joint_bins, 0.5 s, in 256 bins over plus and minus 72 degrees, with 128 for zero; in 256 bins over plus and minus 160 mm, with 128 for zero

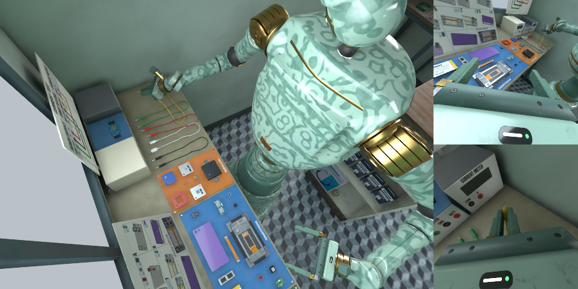R joints -14 31 10 93 -3 -45 -109, 402 -573 72, 65 -55 -53, -64 -77 0, 10. L joints -46 40 25 111 -71 67 -114, 263 330 176, 54 -79 -29, -82 -58 3, 110. Torso joints 479. Base. Camera 536 181 961, -29 -34 -90, -84 54 7

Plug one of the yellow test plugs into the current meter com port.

151 161 79 95 139 190 105 0 128 128 128 128 128 128 128 255 128 128 128 128
